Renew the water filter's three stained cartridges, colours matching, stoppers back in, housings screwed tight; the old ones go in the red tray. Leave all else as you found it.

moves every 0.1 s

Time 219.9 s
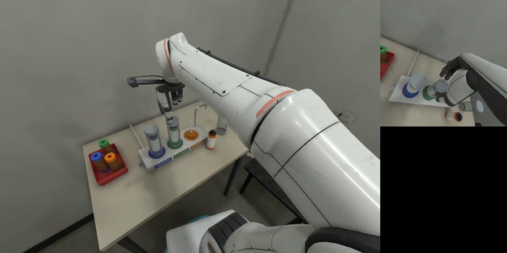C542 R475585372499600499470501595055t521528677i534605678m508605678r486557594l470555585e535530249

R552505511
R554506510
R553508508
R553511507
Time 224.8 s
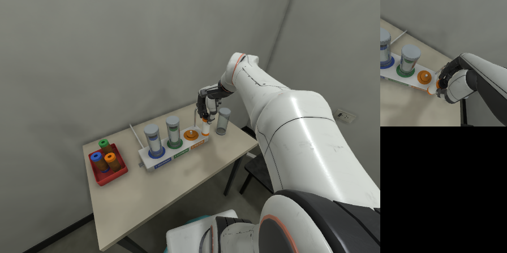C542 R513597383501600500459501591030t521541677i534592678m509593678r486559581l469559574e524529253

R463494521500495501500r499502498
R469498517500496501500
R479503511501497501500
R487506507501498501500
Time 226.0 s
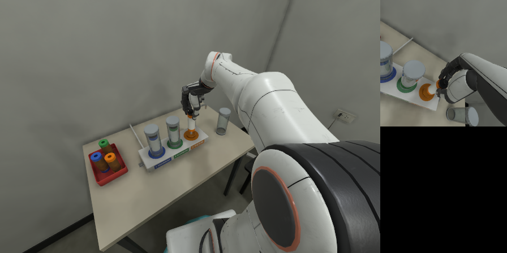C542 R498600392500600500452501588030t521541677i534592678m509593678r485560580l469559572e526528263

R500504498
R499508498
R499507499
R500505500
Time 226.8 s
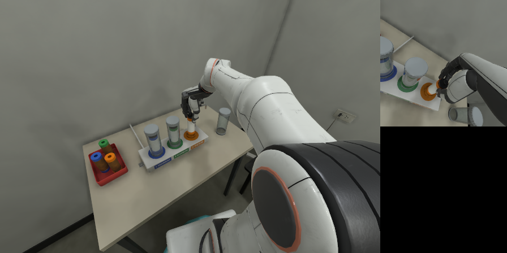C542 R498604392500600500452500588030t521541676i534592678m509593678r485560580l469559572e526528263

hold
hold
hold
R501506499
R501509499
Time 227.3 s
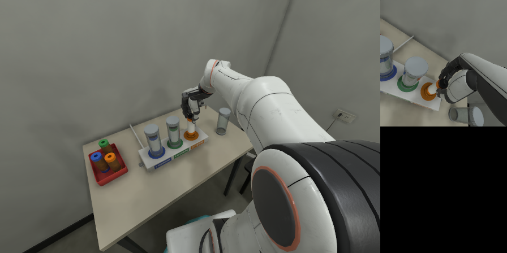C542 R498606392500600500452500588030t521541676i534592678m509593678r485560580l469559572e526528264

R501511499
R501512499
R501512499
R501512499
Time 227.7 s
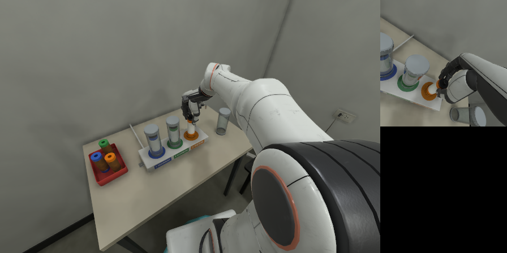C542 R498608392500600500452500588030t521541676i534592678m509592678r485560580l469559572e526528264

R501512499
hold
hold
R501505500t502520495i499491498m500490497
R501500500t500501500i500499500m500499500
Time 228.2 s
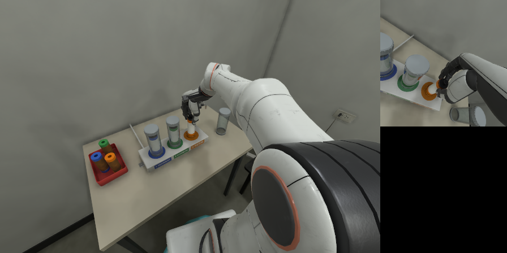C542 R498607392500600500452500588031t521540677i534592678m509593678r485560580l469559572e526528264

R501499500t500499500i500501500m500501500
Rt500499500i500501500m500501500
Rt500499500i500502500m500502500
R500498499t500498500i500502500m500502500
R500489499t500491499i499509499m500508499r500499502l501498504
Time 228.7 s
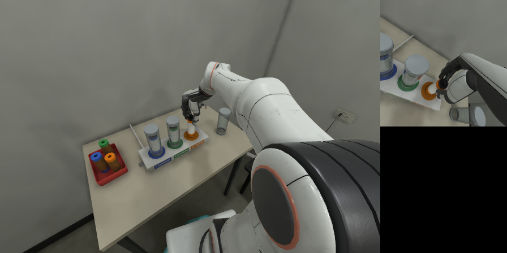C542 R498607391500600500452501588037t521537677i534595678m509596678r485560580l469559572e526528263

R500479500t500493500i500508500r500497509l500498504
R500470502i500505500m500504500l501497505
R498467504r500499504l501499507
R493476513r500500503l501499505
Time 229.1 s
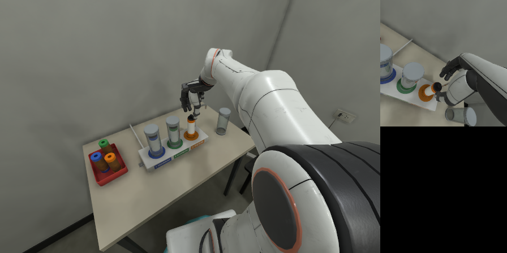C542 R498597392500600500452500588051t521530677i534602678m509602678r486557588l469556578e526528263

R489490521t500501500r500500503l501500505
R491501519r500500503
R494507511r500500503
R498511504r500500503l500500501
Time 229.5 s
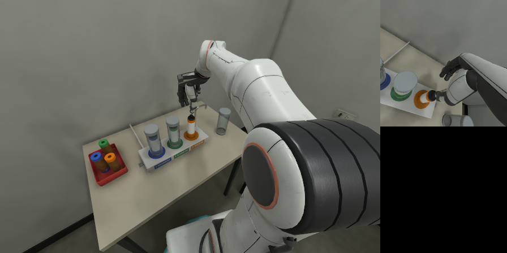C542 R494594399501600499452501588050t521531677i534602678m509602678r486557592l470556584e525528271

R500513500
R501514499
R501516498
R501520498
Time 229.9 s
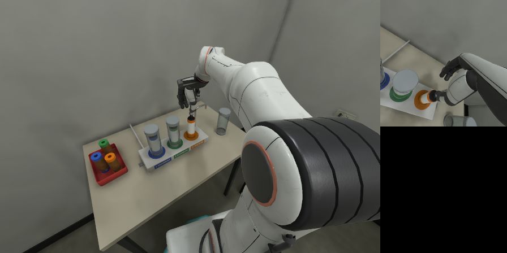C542 R494598400500600499452501588049t521532676i534602678m509602678r486557594l469555584e525528272

R501525498
R500526499t501497501
R500522500
R500504500t501495502
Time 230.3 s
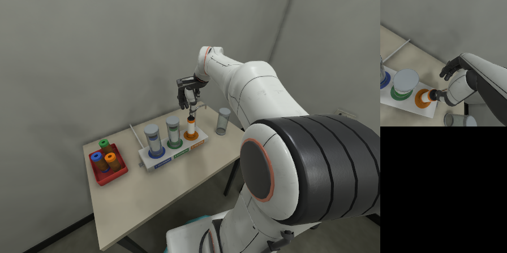C542 R494598400502600497452503588047t521534675i534602678m509602678r486557594l469555584e525528273

R499486501
R499481500t500494501
R501485499t499500500
hold
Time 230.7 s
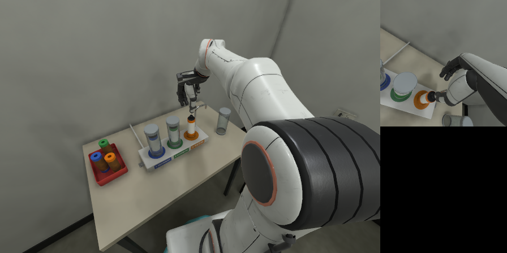C542 R494593400501600499452501588052t521528677i534602678m509602678r486557594l469555584e525528271

hold
R500499500t500501499
hold
R502499500t500498500i500502500m500503500
R514497501t500492500i500508500m500509500
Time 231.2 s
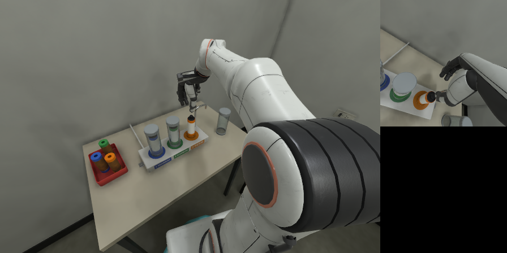C542 R494593400500600500452501588051t521530676i534602678m509602678r486557594l469555584e525528271

R527495504500501500500t500488500i500512500m500512500
R540492506
R547491507500501500500
R551491508500502500500
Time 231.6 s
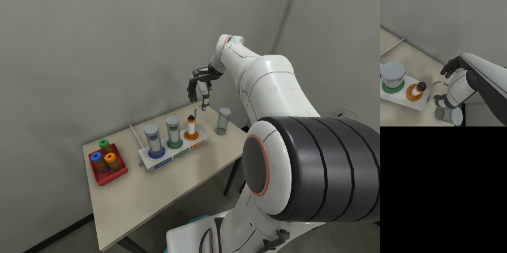C542 R510590402500600500453500588074t521519676i534614678m509614678r486557594l469555584e526528273

R552493508
R551495508499501500500
R551498508
R544504507500502499500
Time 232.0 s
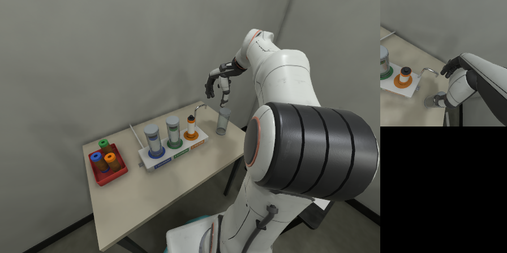C542 R532588406499600499454500589075t521518676i534615678m509615678r486557594l469555584e528528279

R536510505
R523515503
R512515502
R505513500
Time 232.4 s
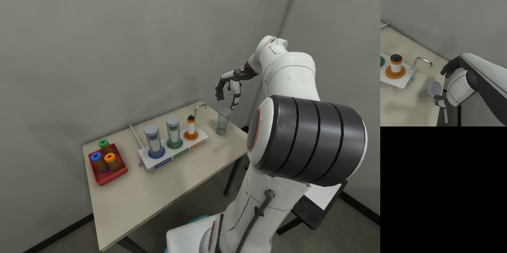C542 R543593408499600500455500590075t521518676i534615678m509615678r486557594l469555584e530529283

R501510499500501499500
R500507499
R499504499
R500502499
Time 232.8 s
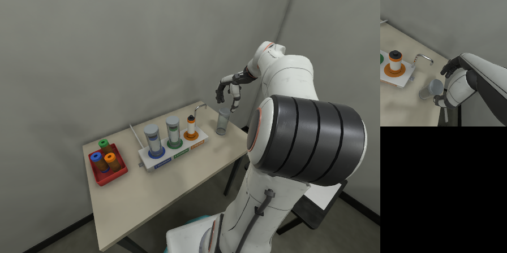C542 R544597408500600499456501590075t521518676i534615678m509615678r486557594l469555584e530529283

hold
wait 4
R499499499
hold
hold
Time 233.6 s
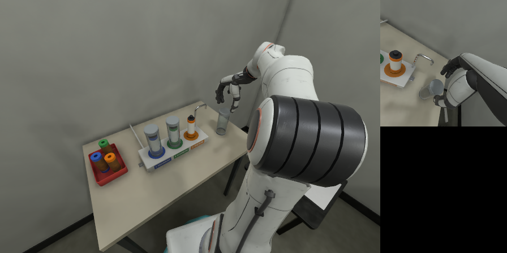C542 R544597408500600499456501590075t521518676i534615678m509615678r486557594l469555584e530529283

hold
R499508499
R498516499
R499518499
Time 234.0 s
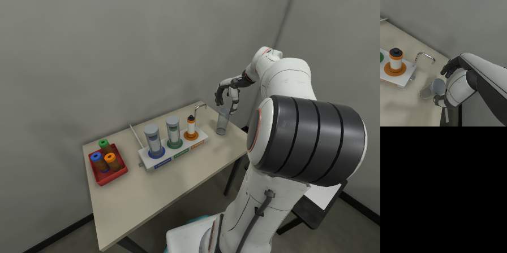C542 R543601407500600499456501590075t521518676i534615678m509615678r486557594l469555584e530529283

R500515499
R500512499
R500509499
R500504499
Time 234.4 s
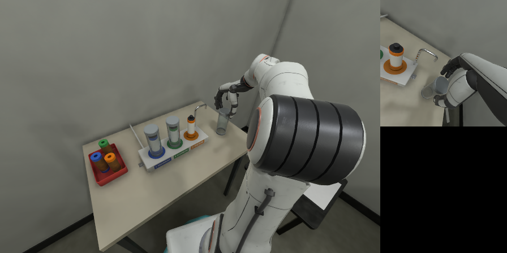C542 R543606407500600499456501590075t521518676i534615678m509615678r486557594l469555584e530529283

hold
hold
Rt500504500i500497500m500497500
Rt500507500i500495500m500495500
Ri500495500m500495500
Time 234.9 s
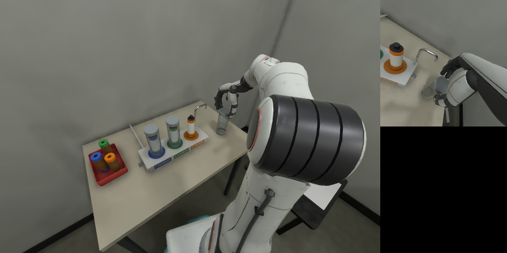C542 R543607407500600499456501590069t521522676i534612678m509612678r486557594l469555584e530529283

Rt500504500i500495500m500495500
Rt500503500i500496500m500495500
Rt500503500i500495500m500495500
Rt500503500i500496500m500495500
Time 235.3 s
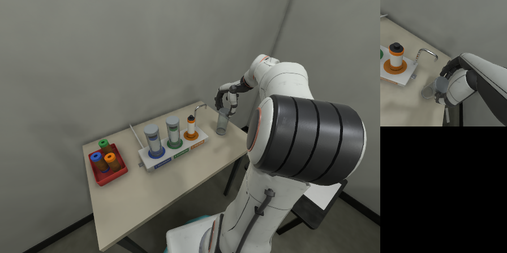C542 R543607407500600499456501590058t521526676i534606678m509606678r486557594l469555584e530529283

Rt500503500i500496500m500499500
Rt500499500i500496500
Ri500501500m500499499
Rt501514498i499495499m500492498r500500498l501500498
Rt502531494i498488498m500485496r500500496l501501496
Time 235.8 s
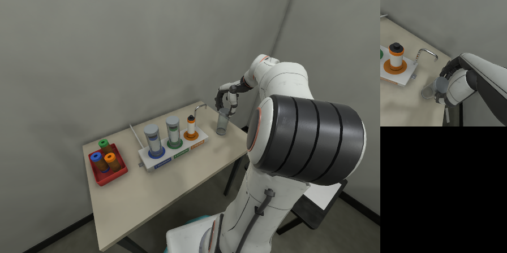C542 R543607407500600499456501590055t521527676i534603678m509604678r486557593l470555584e530529283

R500498500t503540489i498481496m499481494r500500496
R500491500500499500500m499481494r500500496l501501496
R500482499500497500500t503539489i498480495m499479493r500500496l501501497
R500470499500495500500r500501496l501501497
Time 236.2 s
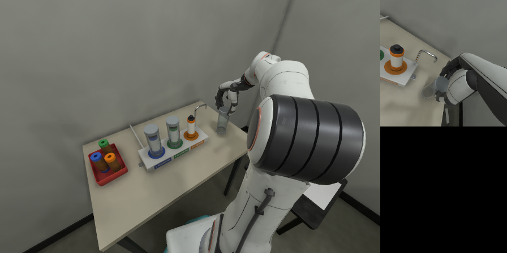C542 R543603407500600499454501589052t521530676i534602678m508604678r486557588l470557579e530529283

R499461499500492500500r500501496l500501497
R495454498500490500500
R489450496500488500500r500501496l500501497
R481451493500488501500
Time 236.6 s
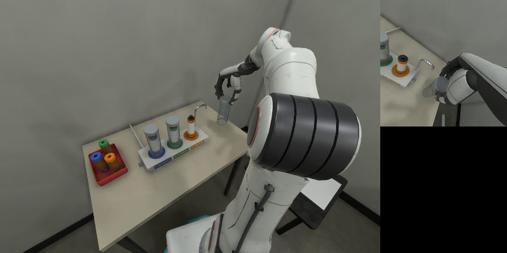C542 R541585407501600500442500581052t521530676i534602678m508603678r486558584l470558575e531529285

R474455490499488501500r500501497l500501497
R468460488499488500500r499502497
R464463486499488500500
R460466485499488501500
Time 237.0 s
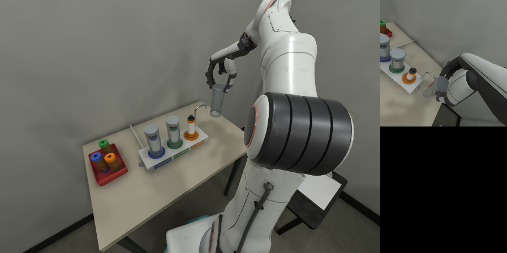C542 R528567402501600500428501570052t521530676i534602678m508603678r486560580l469559572e530530286

R458470485500488501500
R456474484500488501500
R456478483499488501500
R460486485499489501500
